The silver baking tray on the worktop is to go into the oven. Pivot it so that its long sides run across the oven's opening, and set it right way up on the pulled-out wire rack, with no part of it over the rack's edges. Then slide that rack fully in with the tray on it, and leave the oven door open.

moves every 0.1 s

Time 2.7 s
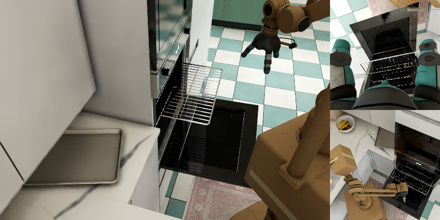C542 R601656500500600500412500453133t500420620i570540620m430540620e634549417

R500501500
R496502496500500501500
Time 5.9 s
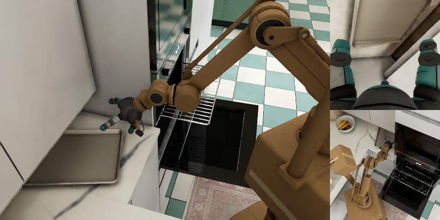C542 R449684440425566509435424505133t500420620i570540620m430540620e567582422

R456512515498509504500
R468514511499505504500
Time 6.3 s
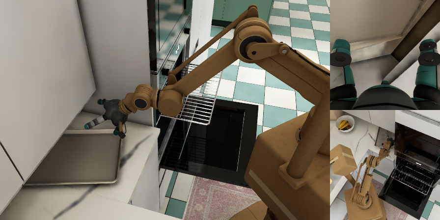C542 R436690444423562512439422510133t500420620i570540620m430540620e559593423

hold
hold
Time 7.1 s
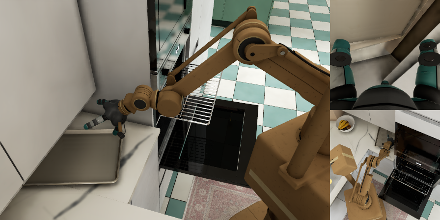C542 R436690445422562513439421510133t500420620i570540620m430540620e559595424

R502503500
R501504500
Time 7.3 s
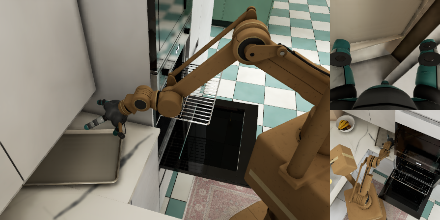C542 R436691445422562513439421510133t500420620i570540620m430540620e558595424

R501505500
R501505499
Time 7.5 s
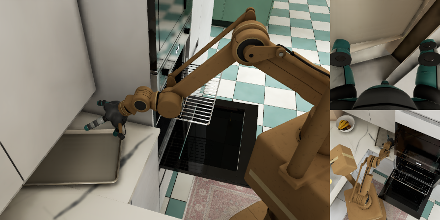C542 R436692445422562513439421510133t500420620i570540620m430540620e558596424

R501505500
R501505500
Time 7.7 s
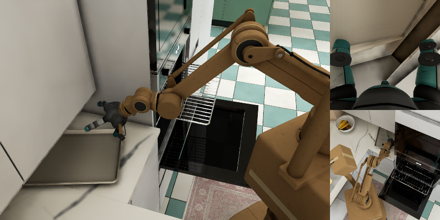C542 R436693445422562513439421510133t500420620i570540620m430540620e558596424

R501506500
R501506500
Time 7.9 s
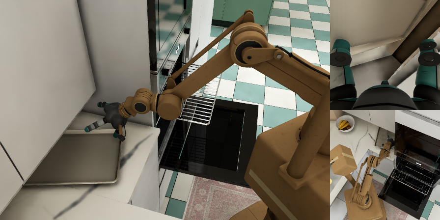C542 R436694445422562513439421510133t500420620i570540620m430540620e557597424

R501506500
R501505500
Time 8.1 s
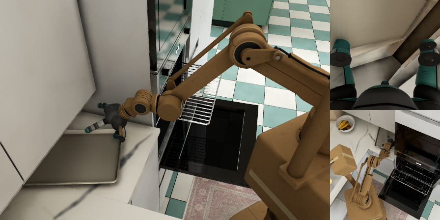C542 R436695445422562513439421510133t500420620i570540620m430540620e557598424

R501505499
R502505499
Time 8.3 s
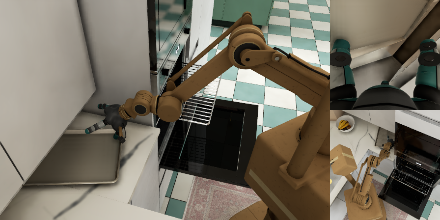C542 R436697445422562512439421510133t500420620i570540620m430540620e556599424

R502505500
R501506500
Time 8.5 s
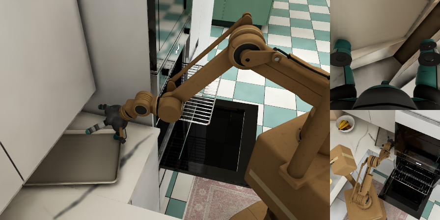C542 R436697445423562512439422510133t500421620i570540620m430540620e556599424

R500507500
R499500500t500497499
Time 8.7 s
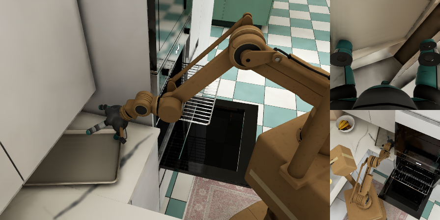C542 R437697444423563512438422510133t500423621i570540620m430540620e556599424

hold
Rt500496498
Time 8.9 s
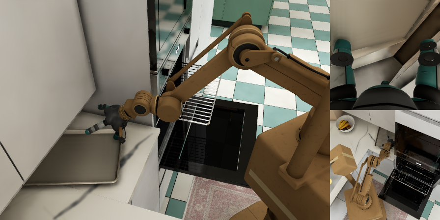C542 R436697445423563512438422510133t500421620i570540620m430540620e556599424

Rt500497498
hold
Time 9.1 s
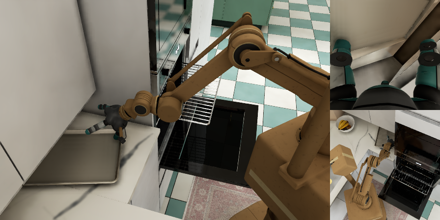C542 R436697445423562512439422510133t500420620i570540620m430540620e556599424

R501501500t500497498
R503501500
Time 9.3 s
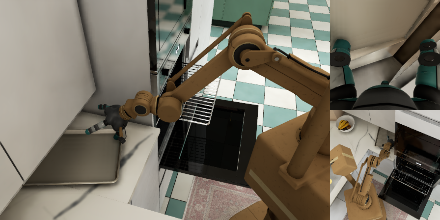C542 R436697445423562512439422510133t500420620i570540620m430540620e556599424

R509500501500501501500
R516500500500501500500t500496498
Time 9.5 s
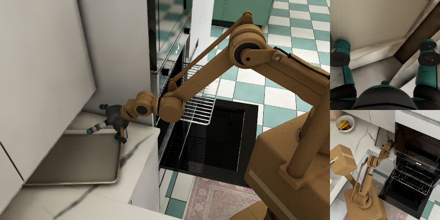C542 R437697445423562513439422510133t500420620i570540620m430540620e557598424

R522500495500500498500
R526502490500499496500
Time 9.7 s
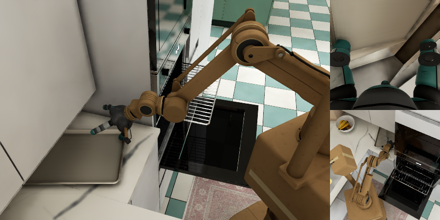C542 R442697443424563513438423510133t500421620i570540620m430540620e558596424

R529503485499498494500
R531503482499496494500
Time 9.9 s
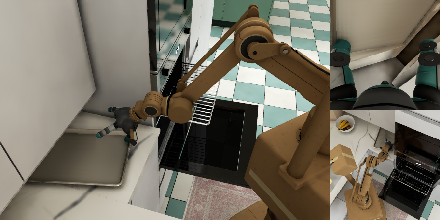C542 R448697440426567511434425510133t500420620i570540620m430540620e559593423

R530503479500492494500
R529503477500489494500t500495498
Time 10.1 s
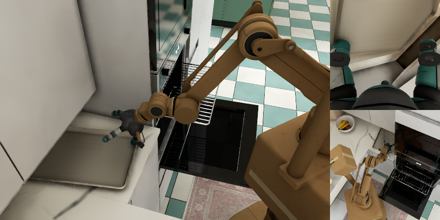C542 R454698435428569506431428505133t500420619i570540620m430540620e561590422

R527503475500488494500
R527503474500487495500
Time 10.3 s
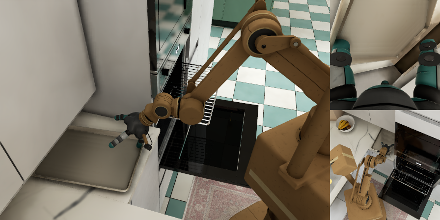C542 R459698430431572500428431499133t500419619i570540620m430540620e563587421

R526503473500487495500
R524503472500488495500
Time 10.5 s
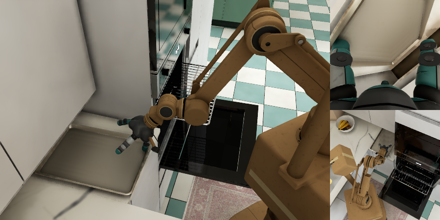C542 R465699424434574494426433492133t500419619i570540620m430540620e564585420

R523503472500488496500
R521503472500489496500
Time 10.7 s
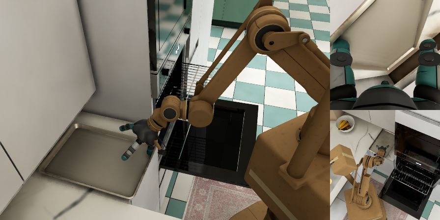C542 R469699419436576489425435485133t500419619i570540620m430540620e565583418

R519502474500490497500
R516502478500492497500t500498499
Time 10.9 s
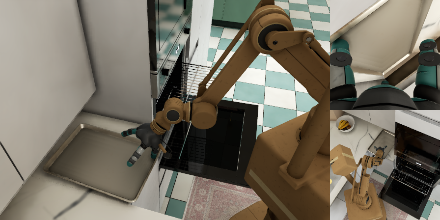C542 R473700413439578485425437480133t500418619i570540620m430540620e566582416

R512502485500494498500
R508501490t500499500
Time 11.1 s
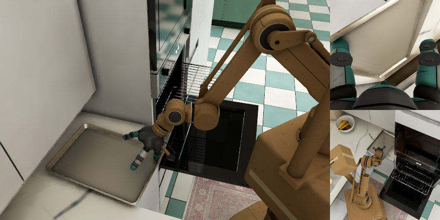C542 R475700410441579483425438477133t500418619i570540620m430540620e567581415

R504501495499499500500
Rt500500499
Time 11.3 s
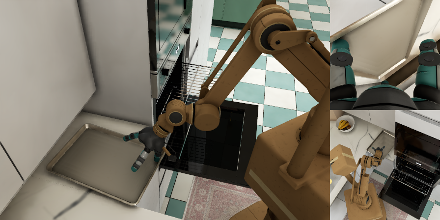C542 R475700410441579482425438476133t500418619i570540620m430540620e567581415

hold
R500501500500500500500
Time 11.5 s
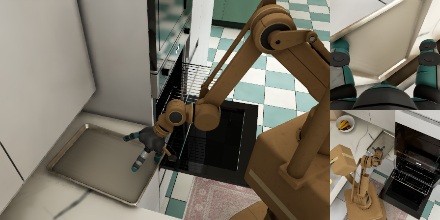C542 R475700410441579482425438476133t500419619i570540620m430540620e567581415

R502500498500499500500t500499500
R507500493500497500500t500500501
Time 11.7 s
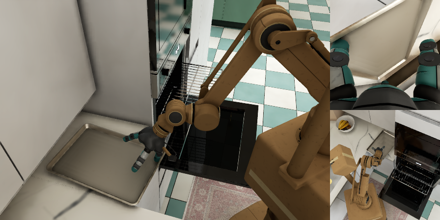C542 R475700409441579482425439475133t500419619i570540620m430540620e567581415

R513500487500495499500
R519501481501492497500
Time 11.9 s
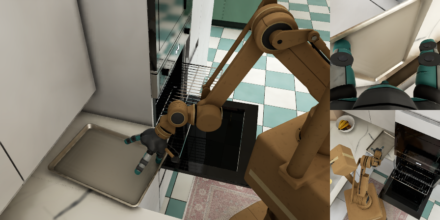C542 R478700406443580479426439472133t500421620i570540620m430540620e568580414

R523502476501490497500t500499499
R525502474501489497500
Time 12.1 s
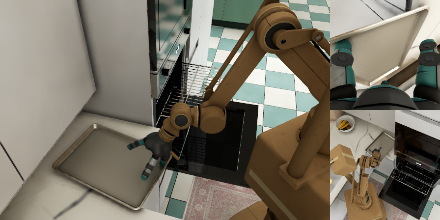C542 R483700401446581476427441465133t500422621i570540620m430540620e568579412

R525502474501489497500
R525502474501489497500t500496498
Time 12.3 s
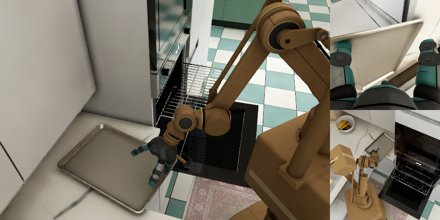C542 R488701395450582473429443458133t500422620i570540620m430540620e569578410

R526502474501489496500
R526502475501490497500t500495498
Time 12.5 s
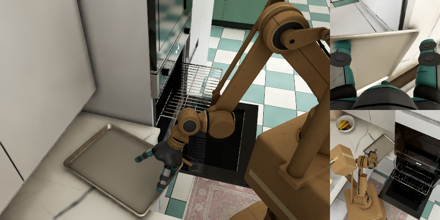C542 R493701390455584470432445452133t500421620i570540620m430540620e570577408

R526502476502490497500
R524503477502492497500t500496498
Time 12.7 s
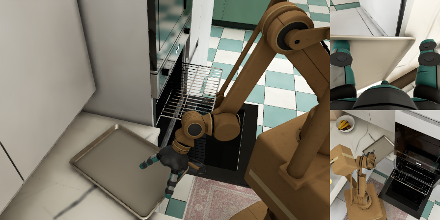C542 R498701385458585468434447446133t500419619i570540620m430540620e572576406

R522503479501494497500
R519502482500495498500
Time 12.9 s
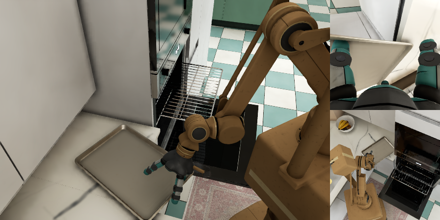C542 R502702380461586467436449443133t500418619i570540620m430540620e572575404

R516501486500497499500t500499499
R513501489500498499500
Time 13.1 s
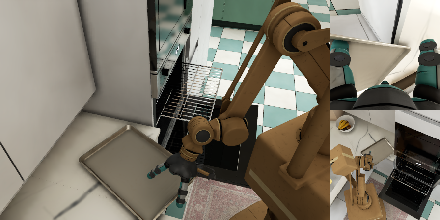C542 R505702378462586466437449441133t500418619i570540620m430540620e573575402

R511501491500498499500
R509500493
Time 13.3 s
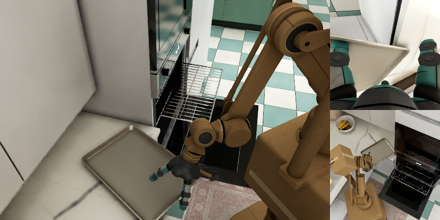C542 R507702376463586466438450440133t500418619i570540620m430540620e573574401

R507497495500499500500t500499500
R503490497t500500501
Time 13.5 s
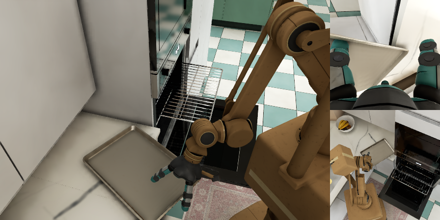C542 R508702375463586466438450439133t500418618i570540620m430540620e574574401

R499483503499500500500
R497479514497500502500t500502501
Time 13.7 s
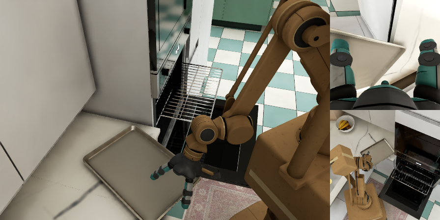C542 R507697376463586465438449440133t500418619i570540620m430540620e577571401

R497480527494499505500
R497486541492498507500
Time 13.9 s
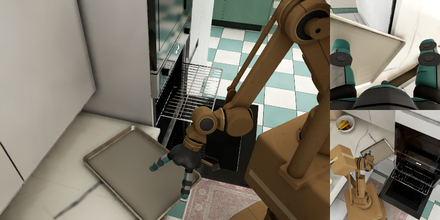C542 R507693382460583461441444442133t500419620i570540620m430540620e580569405

R497491549491497509500
R497494552490497509500
